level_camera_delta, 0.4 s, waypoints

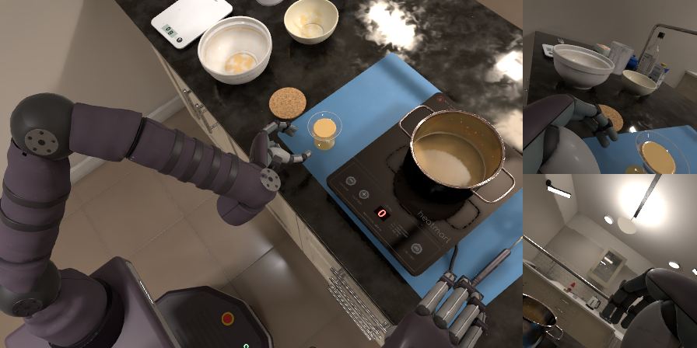R 163 606 64, 54 64 54, 46 -77 45, 50, tips 15 9 140, 21 74 140, 4 74 140, -12 75 136, -27 77 121. L -29 829 444, 72 57 40, 48 0 -88, 55, tips 15 -7 140, 24 -77 141, 6 -77 140, -9 -32 70, -22 -32 62. Camera 895, -13 91 40, 99 14 0

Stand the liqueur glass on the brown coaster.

R500500500t500500500i500500500m500500500r500500500l500500500 L548518525500500500495t500503500i500510500m500510500r500500500l500500500
